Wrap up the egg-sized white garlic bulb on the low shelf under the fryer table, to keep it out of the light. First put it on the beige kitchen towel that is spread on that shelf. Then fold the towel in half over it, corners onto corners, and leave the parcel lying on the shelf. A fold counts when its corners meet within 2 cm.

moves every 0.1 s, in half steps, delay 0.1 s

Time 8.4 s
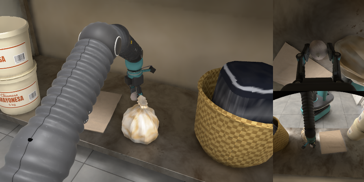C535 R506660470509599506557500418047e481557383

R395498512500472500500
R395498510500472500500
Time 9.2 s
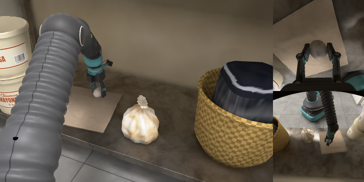C535 R461660474506599509585500447047e457555385

R417506506501468502500
R427520505498480501500
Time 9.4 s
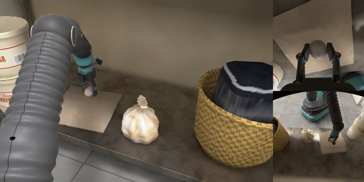C535 R451660475505599510590500457047e453556385

R437530505500492500500
R461536502
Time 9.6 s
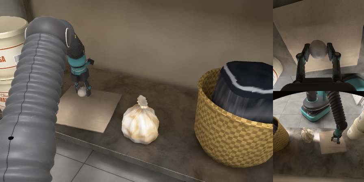C535 R443663475504599509593499463047e449559386

R484532502
R496520501
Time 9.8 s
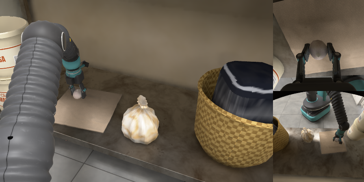C535 R440667476504599510593500463047e448561387

hold
hold
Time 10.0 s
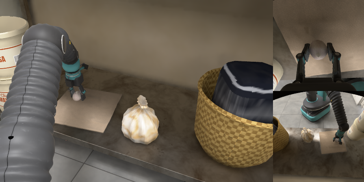C535 R440669476504599510593500463047e448562387

hold
hold
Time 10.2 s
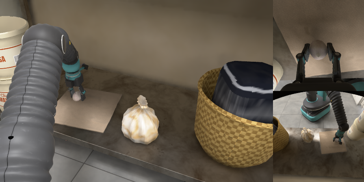C535 R440668476504599510593500463047e448562387

R500512500
R500526500
R499530498498500501500
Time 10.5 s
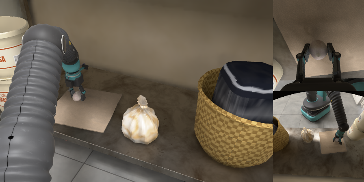C535 R440670476504599510593500463047e448564388

R498522499498500501519
R500512500
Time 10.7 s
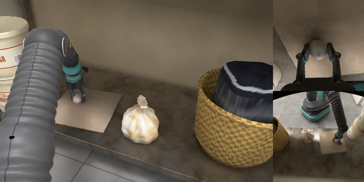C535 R439673476504600509593500463047e448566388

hold
R500498500
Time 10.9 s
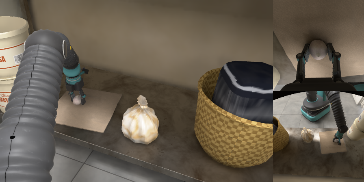C535 R439674476504600509593500463047e448566388

hold
hold
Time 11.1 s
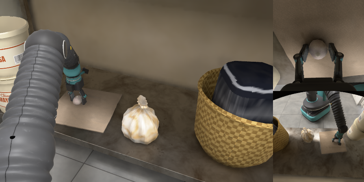C535 R439674476504600509593500463066e448566388

R500496500
R502476499
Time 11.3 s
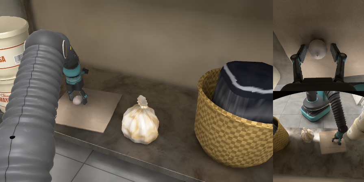C535 R439674476504600509593500463066e448566388

R507454494
R520442474
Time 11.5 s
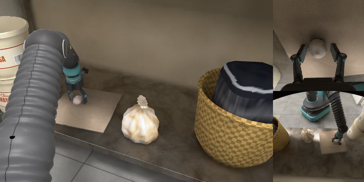C535 R440671475504600509593500463066e448562387

R538446450500500500493
R552458434499496502500
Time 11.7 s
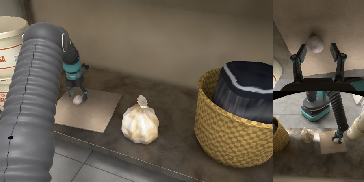C535 R442665472504599509593500463066e450554384

R561476421493490506487
R566490416493488504500
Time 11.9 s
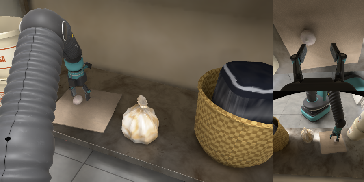C535 R450661462501600508594501466066e454545380

R566496416493490504482
R566500414493490504500
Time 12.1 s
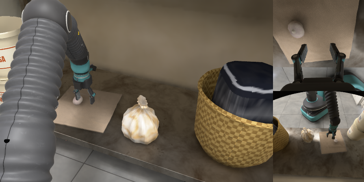C535 R456660455500600507595502469049e459539376

R566504416493490504492
R564510416493490504500
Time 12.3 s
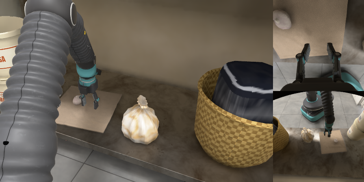C535 R463661446498600505596503473046e463535373

R563518419493490504500
R552532432
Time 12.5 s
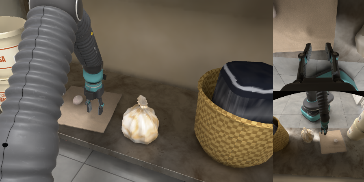C535 R471663435496600502597504477040e468532370

R540544450498498501500
R521544471
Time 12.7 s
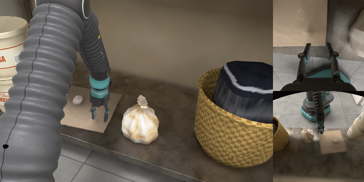C535 R475666430496600501597504478040e471533371

R509536489
R501522498
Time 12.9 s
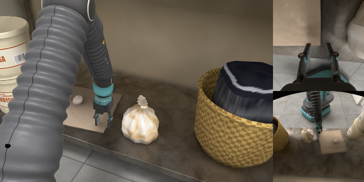C535 R477671428496600501597505478040e472535372

hold
hold
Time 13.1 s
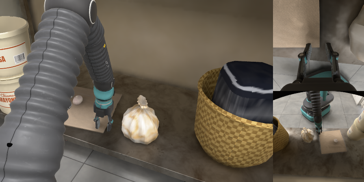C535 R477672428496600501597504478040e472535373

hold
R498502501
R499506502
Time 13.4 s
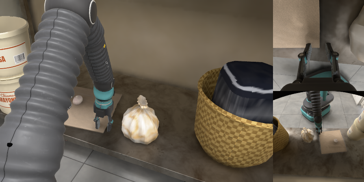C535 R477672428496600501597504478040e472535373

R499510504
R499510504
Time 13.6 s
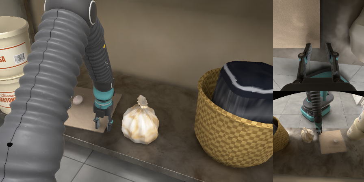C535 R477673428496600501597504478040e472536373

R501510502
R501510502
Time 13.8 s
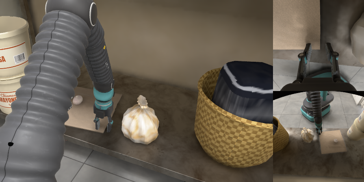C535 R477675429496600501597504478040e472537374

R500512500
R500512500
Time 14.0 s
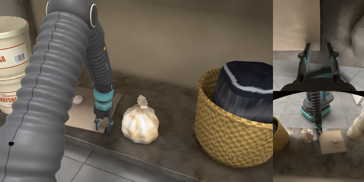C535 R477676429496600501597504478040e472538375

R500512500
R500498500
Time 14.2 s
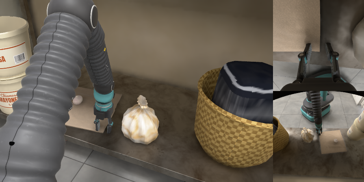C535 R477676429496600501597504478040e472538375

hold
hold
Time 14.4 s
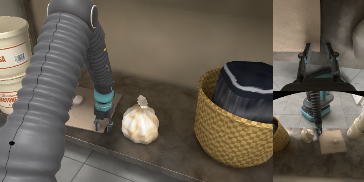C535 R477676429496600501597504478040e472538374

R500502500
hold
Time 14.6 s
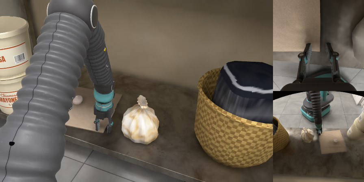C535 R477676429496600501597504478040e472538375

hold
R500502500500500500492
R500504500500500500484
R496504501
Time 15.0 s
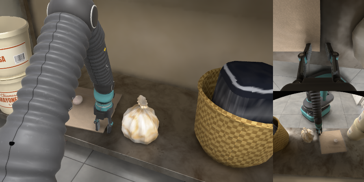C535 R477676429496600501597505478037e472538375

R492504500500500500478
R492504500
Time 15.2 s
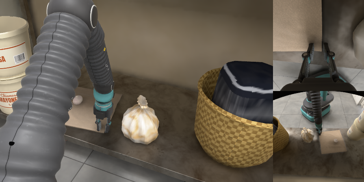C535 R476676429495600501597505478016e471538375

R492504500499500498492
R490504501499500498492
